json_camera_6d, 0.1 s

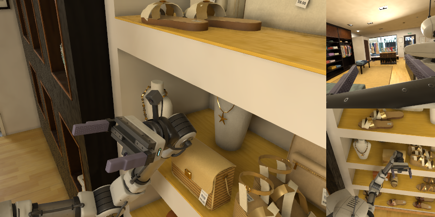R -120 67 478, -70 7 -71, -66 -43 61, 110. Camera 555, 0 -91 -42
{"arm": {"position": [-0.120, 0.067, 0.478], "rotation": [0.266, -0.898, -0.349, -0.658, -0.434, 0.615], "gripper": 0.110}}

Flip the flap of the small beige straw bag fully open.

{"arm": {"position": [-0.119, 0.050, 0.483], "rotation": [0.356, -0.897, -0.263, -0.466, -0.415, 0.782], "gripper": 0.110}}
